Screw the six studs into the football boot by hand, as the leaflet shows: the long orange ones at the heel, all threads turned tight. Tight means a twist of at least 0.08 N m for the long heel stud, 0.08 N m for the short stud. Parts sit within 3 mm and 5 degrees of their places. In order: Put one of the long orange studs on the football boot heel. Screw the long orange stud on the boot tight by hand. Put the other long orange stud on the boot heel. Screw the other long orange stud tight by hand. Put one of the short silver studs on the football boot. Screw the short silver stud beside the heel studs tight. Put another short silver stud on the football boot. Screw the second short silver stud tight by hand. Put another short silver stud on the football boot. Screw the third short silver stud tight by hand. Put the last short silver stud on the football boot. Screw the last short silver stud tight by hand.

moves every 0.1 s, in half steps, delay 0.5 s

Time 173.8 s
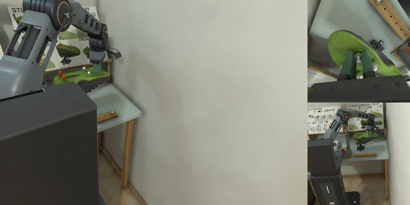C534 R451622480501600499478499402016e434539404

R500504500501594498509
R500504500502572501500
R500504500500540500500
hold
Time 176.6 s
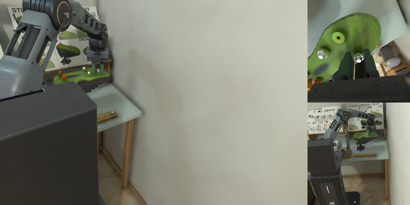C534 R451622480501600499594500533025e434539404

R500500500500384500500
R500500500500388500500
R500500500498406499500
R498500499498428499485
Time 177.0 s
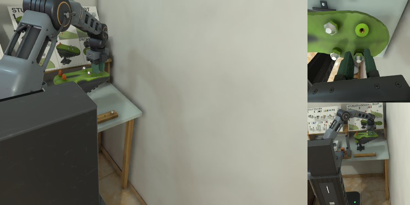C534 R451622480501600499540501592025e434539404

R500500500500460500500
R500500500500484500500
hold
hold
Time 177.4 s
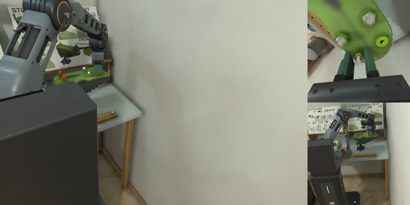C534 R451622480501600499464501593025e434539404

hold
hold
hold
hold
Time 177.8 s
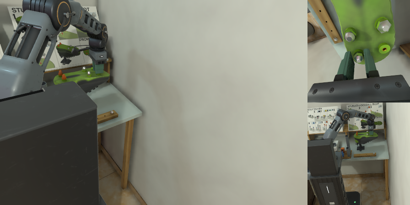C534 R451622480501600499447502585020e434539404

R500500500502546501500
R500500500502592501500
R500500500500614500500
R500500500500616500500
R500500500500616500500
R500500500501616498500
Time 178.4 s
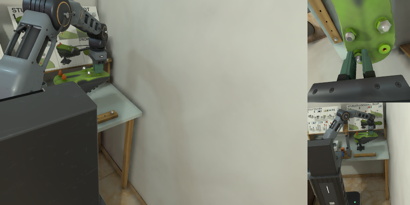C534 R451622480501600498450502586016e434539404

R500500500501616498500
R500500500502616501500
R500500500502616501500
R500500500500616500500
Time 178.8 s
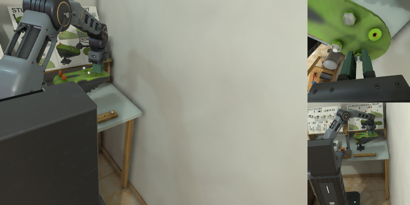C534 R451622480500600499538501593016e434539404

R500500500500616500500
R500502500501616498500
R500502500501616498500
R500502500500616500500
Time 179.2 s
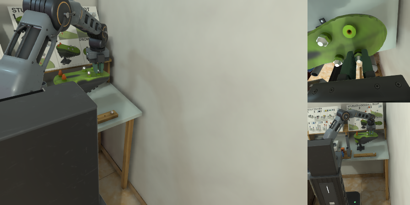C534 R451622480501600499594500534016e434539404

R498500499502616501500
R498500499502616499500
R498500499501616498500
R498502499500616500500
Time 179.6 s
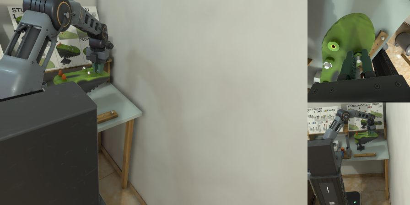C534 R451622480501600499593499463016e434539404

R498500499502616501500
R500500500502616501500
R500500500500616500500
R500500500500616500500
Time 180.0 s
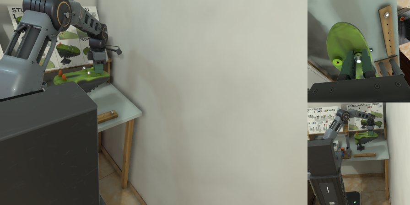C534 R451622480501600499525498403016e434539404

R498500499501616498500
R498500499502612499510
R500500500502596499508
R500500500500572500500
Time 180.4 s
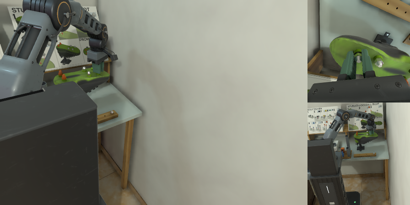C534 R451622480501600499445499417016e435539404

R500500500500540500500
hold
R498500499500500500500
R500500500500490500500
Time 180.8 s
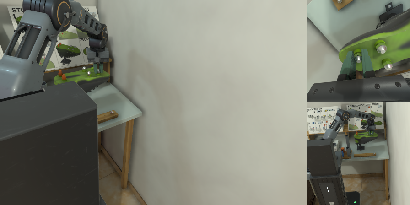C534 R451622480501600499402501479016e434538404

R499500502500452500500
R500500500500410500500
R500500500498388499500
R500500500498386499500
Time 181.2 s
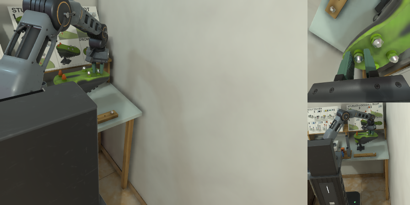C534 R451623480501600499400501497024e434539404

R500500500499384502500
R500500500499384502500
R500500500500384500500
R500500500500384500500
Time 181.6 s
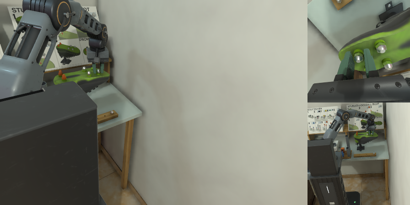C534 R451623480501600499415500447024e434539404

R500500500498384499500
R500498500498384499500
R500500500498386501500
R500500500499386502500
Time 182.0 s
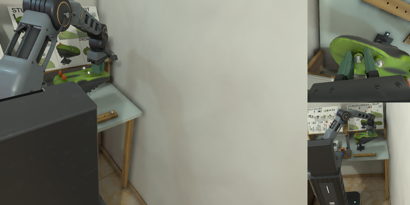C534 R451623480501600499483499402024e434539404

R500500500500384500500
R500498500500384500500
R500500500498384499500
R500500500498384499500
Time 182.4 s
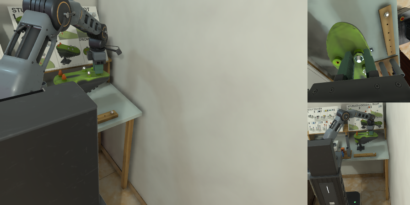C534 R451622480501600499561498421024e434539404

R500500500498384499500
R500500500499384502500
R500500500499386502500
R500500500500386500500
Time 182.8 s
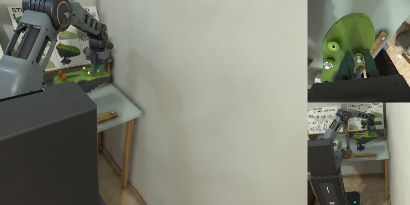C534 R451622480501600499598499481024e434538404

R498500499500384500500
R500500500498384499500
R500500500498384499500
R500500500500388500500
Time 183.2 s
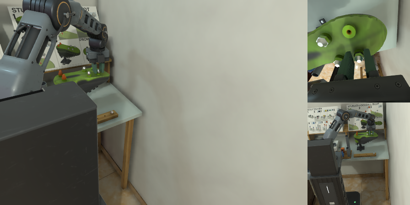C534 R451623480500600499573501568024e435539404

R500500500499406502500
R500500500500428500486
R500500500500460500500
R500498500500484500500
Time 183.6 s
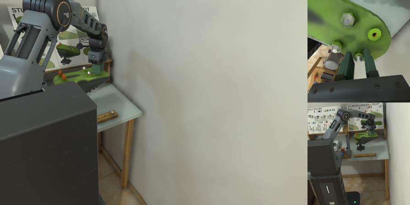C534 R451623480501600499509501600024e434539404

hold
R500500500
hold
hold
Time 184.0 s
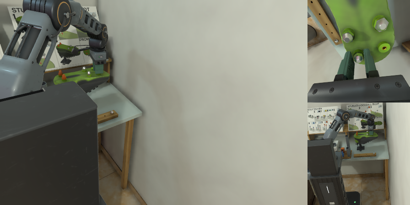C534 R451623480501600499449501586024e434539404

R500500500500500500490
hold
hold
R500500500500546500500
R500500500500594500500
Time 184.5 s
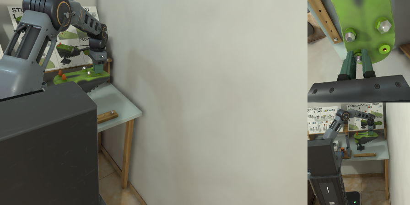C534 R451622480501600499447501585016e434539404

R500500500500614500500
R500500500501616498500
R500500500501616498500
R500500500502616499500
